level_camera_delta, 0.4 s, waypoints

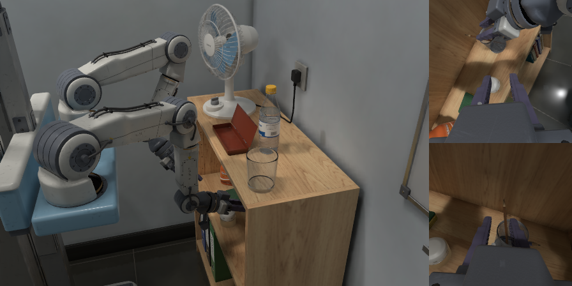R 92 832 1073, 81 43 40, 47 -6 -88, 29. L -86 765 1130, 65 73 -20, -62 37 -69, 29. Camera 1497, -1 48 88, 100 3 0

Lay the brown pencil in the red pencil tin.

R536535505483494488500 L503534486489490464500
